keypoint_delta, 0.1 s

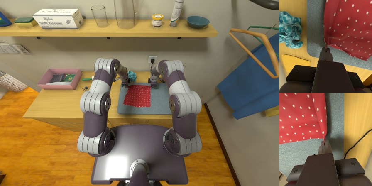R 123 725 538, 0 99 11, 0 -11 99, 2. L -126 724 538, 0 99 11, -1 11 -99, 2. Base. Head 0 57. Camera 1682, 0 84 54, 100 0 0

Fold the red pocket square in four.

R501503504500503484500497524 L500502504500503484500497524
